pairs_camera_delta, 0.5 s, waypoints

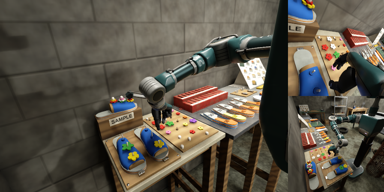R 73 129 605, 11 94 31, 37 -33 87, 40, tips 14 19 124, 24 74 125, 6 75 125, -10 41 61, -22 40 55. Base. Camera 419, -10 -94 -32

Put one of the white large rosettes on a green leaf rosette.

position x=+39 y=-27 z=+176 rotation rx=-0.3 ry=-4.0 rz=-1.1 grip=+1 thumb thumb_x=+1 thumb_y=-1 thumb_z=+0 index index_x=+0 index_y=+0 index_z=+0 middle middle_x=+0 middle_y=+0 middle_z=+0 ring ring_x=+0 ring_y=+0 ring_z=+5 little little_x=+0 little_y=+0 little_z=+4 | base forward=+0 left=+0 turn_left=+0.0
